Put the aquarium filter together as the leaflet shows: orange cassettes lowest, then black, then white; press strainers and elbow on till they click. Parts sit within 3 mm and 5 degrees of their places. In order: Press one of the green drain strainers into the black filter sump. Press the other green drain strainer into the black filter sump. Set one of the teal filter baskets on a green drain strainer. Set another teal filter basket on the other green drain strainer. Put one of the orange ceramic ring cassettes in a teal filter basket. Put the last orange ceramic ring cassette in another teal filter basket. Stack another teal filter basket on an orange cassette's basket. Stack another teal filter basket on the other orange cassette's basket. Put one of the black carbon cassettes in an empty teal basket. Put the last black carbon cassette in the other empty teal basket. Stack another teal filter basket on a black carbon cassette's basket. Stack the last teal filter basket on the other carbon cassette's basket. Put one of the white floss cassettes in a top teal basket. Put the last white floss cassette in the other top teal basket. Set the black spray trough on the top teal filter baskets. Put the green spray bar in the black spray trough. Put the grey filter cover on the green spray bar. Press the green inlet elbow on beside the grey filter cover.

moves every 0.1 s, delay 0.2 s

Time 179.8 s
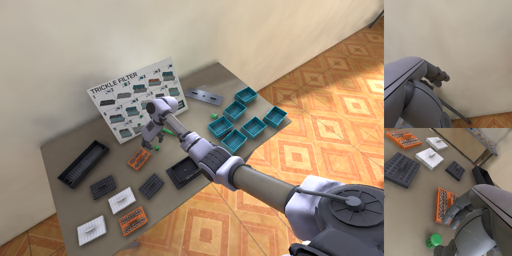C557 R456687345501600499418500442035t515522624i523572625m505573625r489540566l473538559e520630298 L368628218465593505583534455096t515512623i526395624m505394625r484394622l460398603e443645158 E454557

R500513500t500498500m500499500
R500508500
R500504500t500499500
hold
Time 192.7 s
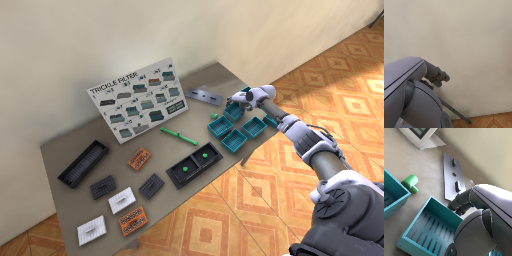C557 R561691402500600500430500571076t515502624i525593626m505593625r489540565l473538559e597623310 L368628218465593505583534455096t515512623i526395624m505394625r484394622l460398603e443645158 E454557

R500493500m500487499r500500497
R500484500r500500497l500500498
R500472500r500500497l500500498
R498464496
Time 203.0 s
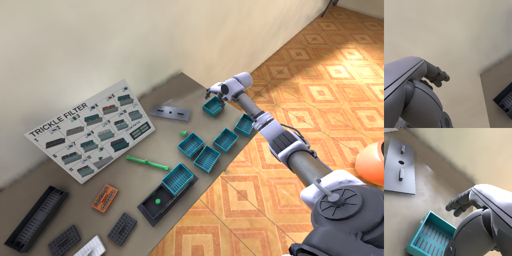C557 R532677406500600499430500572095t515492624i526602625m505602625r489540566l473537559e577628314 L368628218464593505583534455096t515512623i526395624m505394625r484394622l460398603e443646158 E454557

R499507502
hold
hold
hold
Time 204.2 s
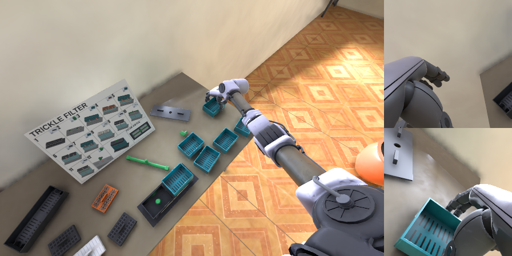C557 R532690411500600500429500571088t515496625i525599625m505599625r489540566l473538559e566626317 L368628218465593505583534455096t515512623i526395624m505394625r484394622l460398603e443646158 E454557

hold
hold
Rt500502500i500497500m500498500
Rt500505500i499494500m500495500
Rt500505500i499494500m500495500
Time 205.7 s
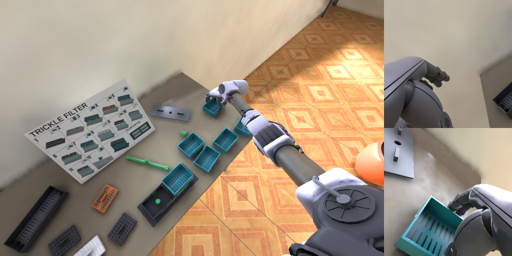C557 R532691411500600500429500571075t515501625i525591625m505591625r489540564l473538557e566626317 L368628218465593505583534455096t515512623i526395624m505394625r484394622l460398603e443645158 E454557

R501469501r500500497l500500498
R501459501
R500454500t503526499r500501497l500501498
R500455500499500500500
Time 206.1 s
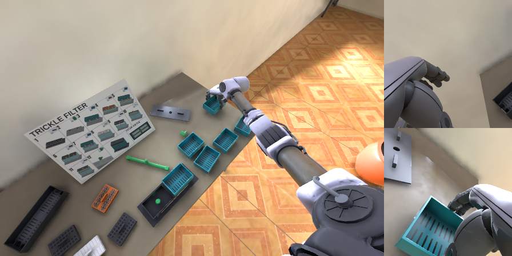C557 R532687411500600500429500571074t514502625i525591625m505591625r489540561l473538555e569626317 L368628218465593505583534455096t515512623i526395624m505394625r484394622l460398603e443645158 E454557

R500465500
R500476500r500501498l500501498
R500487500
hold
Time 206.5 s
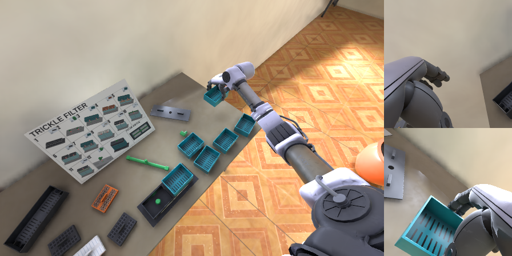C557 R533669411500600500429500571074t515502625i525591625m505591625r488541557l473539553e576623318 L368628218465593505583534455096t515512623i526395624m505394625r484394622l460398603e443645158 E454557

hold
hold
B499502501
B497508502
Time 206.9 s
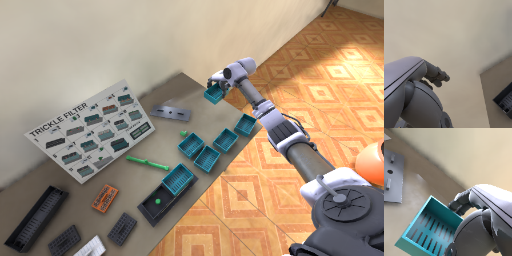C557 R533664411500600500429500571074t515502625i525591625m505591625r488542556l472539551e577622319 L368628218465593505583534455096t515512623i526395624m505394625r484394622l460398603e443645158 E454557

B495516504
B492524505
B489532507
B486540509
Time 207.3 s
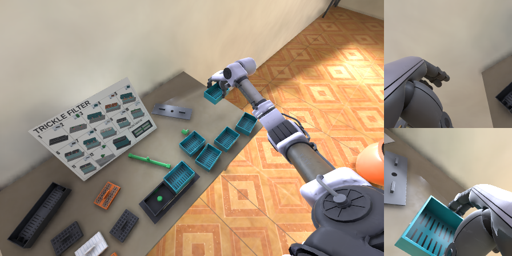C557 R533664411500600500429500571074t515502625i525591625m505591625r488542556l472539551e577622320 L368628218465593505583534455096t515512623i526395624m505394625r484394622l460398603e444646159 E454557

B483548512
B482553513
B480559514
B478562515
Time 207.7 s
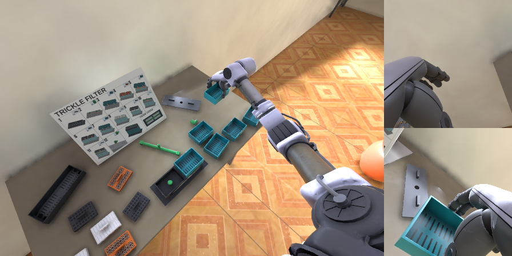C557 R533664411500600499429500571074t515502625i525591625m505591625r488542556l472539551e577622319 L368628218465593505583534455096t515512623i526395624m505394625r484394622l460398603e443646158 E454557

B476566516
B476568516
B476569516
B476569517
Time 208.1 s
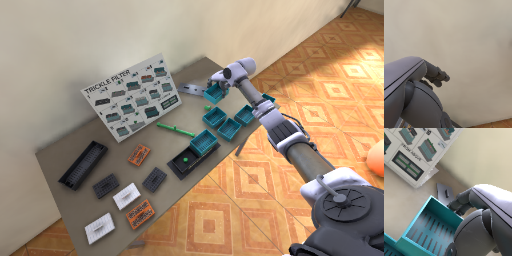C557 R533664411500600499429501571074t515502625i525591625m505591625r488542556l472539551e579622322 L368628218465593505583534455096t515512623i526395624m505394625r484394622l460398603e445645162 E454557

B476567516
B477565516
B478562515
B479558514
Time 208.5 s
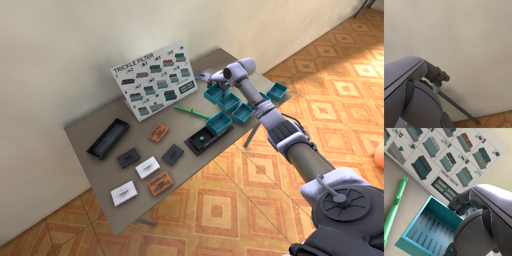C557 R532664411500600499429500571074t515502625i525591625m505591625r488542556l472539551e579622322 L368628218465593505583534455096t515512623i526395624m505394625r484394622l460398603e444645161 E454557

B481554513
B484546511
B486541510
B489533508
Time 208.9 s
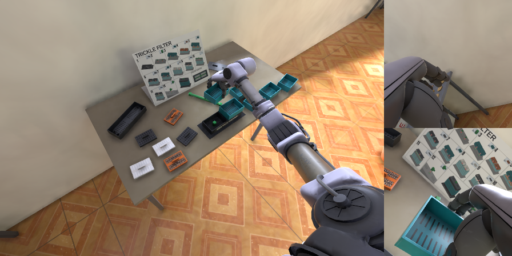C557 R532664410500600499429501571074t515502625i525591625m505591625r488542556l472539551e578622321 L368628218465593505583534455096t515512623i526395624m505394625r484394622l460398603e444645161 E454557

B492525506
B494517504
hold
hold
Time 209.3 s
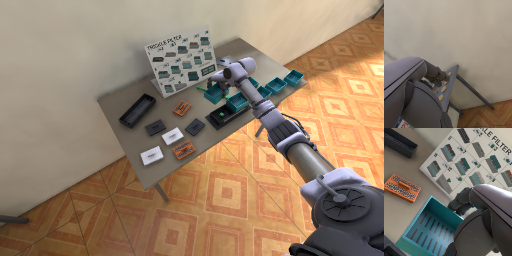C557 R532664410500600499429500571074t515502625i525591625m505591625r488542556l472539551e577622320 L368627218465593505583534455096t515512623i526395624m505394625r484394622l460398603e444645159 E454557

hold
hold
hold
hold
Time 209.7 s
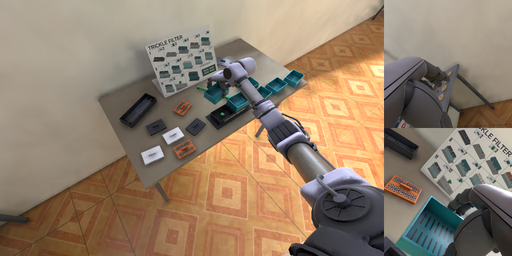C557 R533664411500600500429500571074t515502625i525591625m505591625r488542556l472539551e577622318 L368628218465593505583534455096t515512623i526395624m505394625r484394622l460398603e443646158 E454557

hold
R505500495500501500500
R510500487500503500500
R518502477500507500500
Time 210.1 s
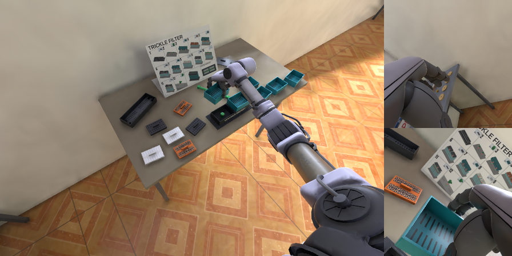C557 R533664411500600500429500571074t515502625i525591625m505591625r488542556l472539551e577622319 L368628218465593505583534455096t515512623i526395624m505394625r484394622l460398603e443645158 E454557

R522505471500509500500
R520513472500509500500
R515522478500508500500
R508526488500506501500
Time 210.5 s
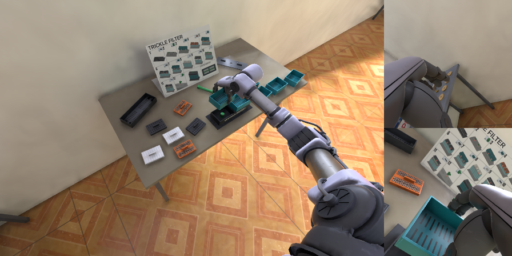C557 R540665401501600500437500578074t515502625i525591625m505591625r488542556l472539551e592623312 L368628218465593505583534455096t515512623i526395624m505394625r484394622l460398603e443645158 E454557

R502525496
R500520500
R500512501
R500506501
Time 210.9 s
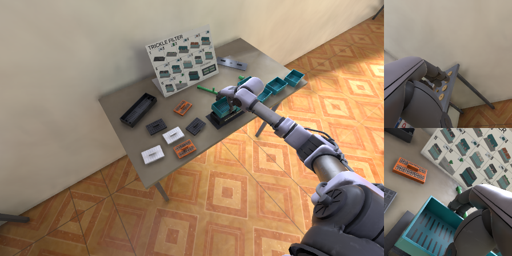C557 R543676396500600500442500582074t515502625i525591625m505591625r488542556l472539551e599625307 L368628218465593505583534455096t515512623i526395624m505394625r484394622l460398603e443645158 E454557

hold
R500500500
hold
hold
hold
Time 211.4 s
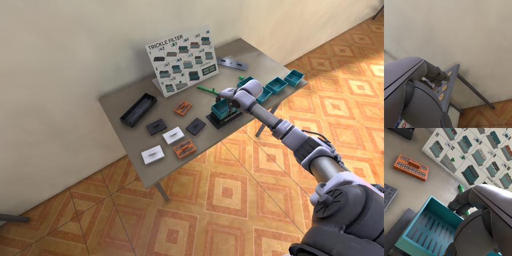C557 R543678397500600500442500582074t515502625i525591625m505591625r488542556l472539551e597627306 L368628218465593505583534455096t515512623i526395624m505394625r484394622l460398603e443646158 E454557

R500502500500500499500
R500505500
R500506499
R500505500
R501505500
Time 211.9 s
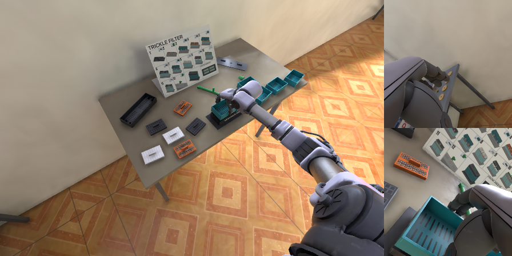C557 R543679396501600500442500582074t515502625i525591625m505591625r488542556l472539551e597627306 L368628218465593505583534455096t515512623i526395624m505394625r484394622l460398603e443646158 E454557

R500506500
R500506500
R500504500
R500502500
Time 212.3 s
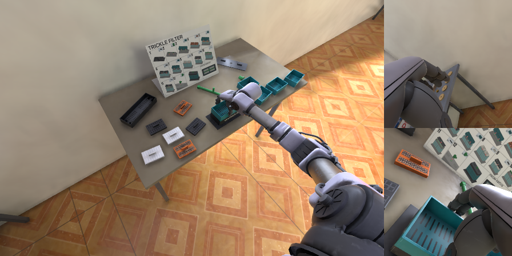C557 R543682396501600500442500582074t515502625i525591625m505591625r488542556l472539551e596628305 L368628218465593505583534455096t515512623i526395624m505394625r484394622l460398603e443646158 E454557

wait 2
Rt502520500i499489500m500491499r500501500l500501500
R500500500t501507500i500496500m500497500r500501500
Rt500499500i500501500m500501500r500499500l500499500
Rr500499500l500499500
Ri500501500m500501500
Rt500500501i500501500m500501500
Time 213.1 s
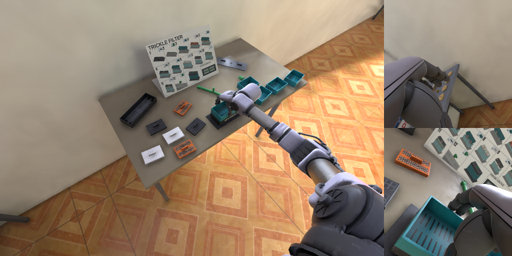C557 R543682396501600500442500582078t515499624i525593625m505593625r488542556l472539551e595629305 L368628218465593505583534455096t515512623i526395624m505394625r484394622l460398603e443646158 E454557

Rt500498500i500503500m500503500
R500499500t500493500i501507500m500507500r500499503l500499502
R500492500t500493499m500508500r500499505l500499504
R500484500t500497500i500505500m500505500r500500507l500499506
R500480500r500499506l500499505
R500480500r500499505l500500504
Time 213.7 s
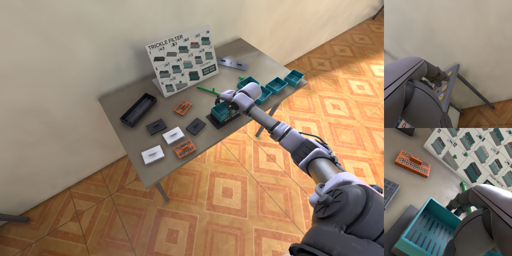C557 R543681396501600500442500582092t515493624i525599625m505599625r488541558l473538553e596628305 L368628218465593505583534455096t515512623i526395624m505394625r484394622l460398603e443645158 E454557

R500487500l500500502
hold
Rt500499500
hold
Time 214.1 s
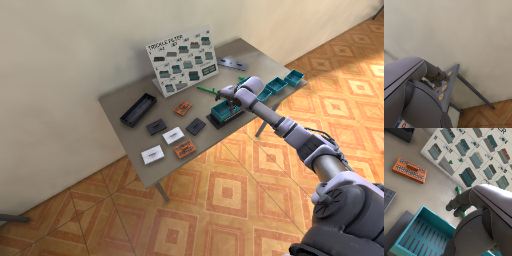C557 R543674396501600500442500582093t515493625i526602625m505601625r489540565l473538559e599625307 L368628218465593505583534455096t515512623i526395624m505394625r484394622l460398603e443645158 E454557

R499499500t500501500i500497500m500499500
R497494497t500505500i499494500m500495500
R493489493t500508500i499492500m500492500
R484490484t500510500i499491500m500490500
R474493475500501500500i499490500m500490500
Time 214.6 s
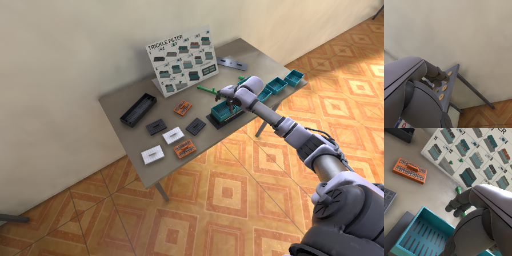C557 R543673396501600500442500582090t515493624i525598625m505599625r489540566l473538559e600624307 L368628218465593505583534455096t515512623i526395624m505394625r484394622l460398603e443646158 E454557

R466499465t500505499i499490500m500489500
R462504461500501500500t500506500i499490500m500489500
R460506460500501500500t500509500i499490500m500489500
R459507460499502501500t500510500i499489500m500489500
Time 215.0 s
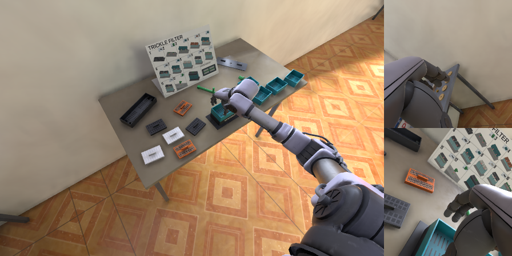C557 R533670386501600501443500582066t515504625i524585625m505586625r489540566l473538559e598629303 L368628218465593505583534455096t515512623i526395624m505394625r484394622l460398603e443646158 E454557

R459508460t500510500i499489500m500489500
R460509460500501500500t500510500i499490500
R460510460500501500500t500510500i500495500m500495500
R461511461t500510500i500497500m500496500
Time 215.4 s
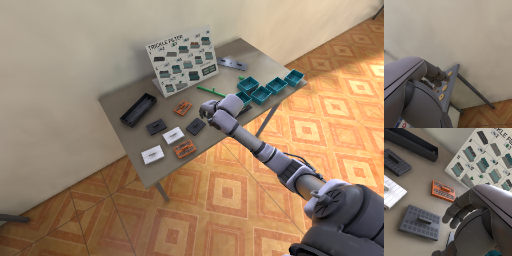C557 R517673370500600500445500584041t515515625i523571625m505572626r489540566l473538559e584644291 L368628218464593505583534455096t515512623i526395624m505394625r484394622l460398603e443646158 E454557

R464512465499501500500t500505499i500496499m500495499
R468513469t500501500i500499500m500498500
R475514475500501500500t500502500
R481513481t500507499i500498500m500498499
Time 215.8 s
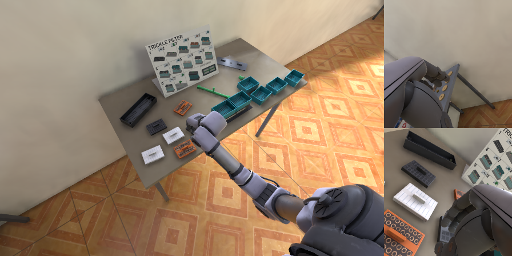C557 R502676355500600500446499584025t515526625i522566625m505566626r489540566l473538559e563654274 L368628218464593505583534455096t515512623i526395624m505394625r484394622l460398603e443646158 E454557

R489513489t500502500i500501500m500501500
R495510495i500501500m500501500
R499506498
hold
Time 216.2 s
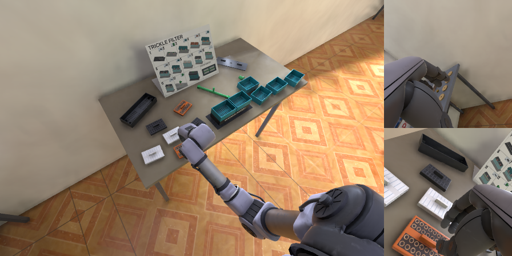C557 R492682345500600500447500585018t515531624i522564625m505563625r489540566l473538559e553655263 L368628218464593505583534455096t515512623i526395624m505394625r484394622l460398603e443646158 E454557

hold
hold
hold
R499509500500501500500t500502500i500498500m500499500
R499517500t500504499
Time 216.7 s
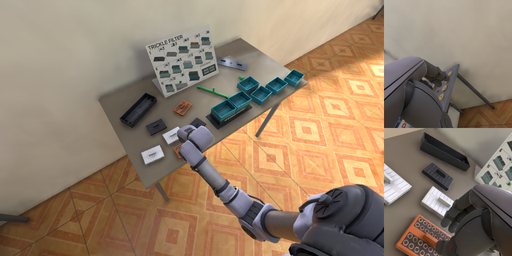C557 R492684345500600500447500585021t515529624i522565625m505565625r489540566l473538559e552656262 L368628218465593505583534455096t515512623i526395624m505394625r484394622l460398603e443646158 E454557

R499520499499501499500t501509498i500496499m500496499r500500498l500500499
R499518499t500501500i500499500m500499500r500500501l500500501
R499513500500501500500t500497501r500500501l500500501
R500509500
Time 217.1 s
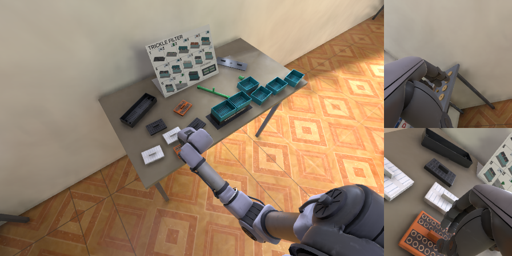C557 R492690345500600500448501585014t515533624i522563625m505563625r489540565l473538559e552656261 L368628218465593505583534455096t515512623i526395624m505394625r484394622l460398603e443645158 E454557

R500504500
hold
hold
hold
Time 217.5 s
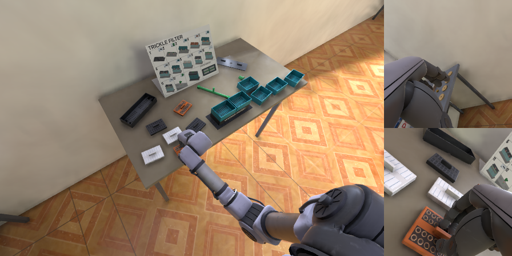C557 R491693345500600500449501586017t515531624i522562625m505563625r489540566l473538560e552656260 L368628218465593505583534455096t515512623i526395624m505394625r484394622l460398603e443646158 E454557

Rt500504500i500497500m500497500
Rt500505500i500495500m500496500
Rt500506500m500495500
Rt500506500i500495500m500495500
Rt500506500i500495500m500495500
Rt500506500i499495500m500495500
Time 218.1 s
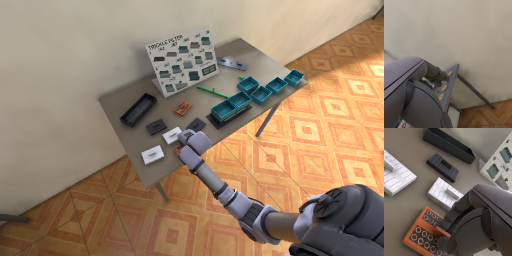C557 R491693345500600499449501586009t515534625i521558625m505559625r489540566l473538560e552656260 L368628218465593505583534455096t515512623i526395624m505394625r484394622l460398603e443646158 E454557

Rt500507500i500500499m500501500
Rt501515494i499493497m500494497r500500499l500500499
Rt503527487i499486494m500488493r500500497l500500497
Rt505535480i498480491m500482489
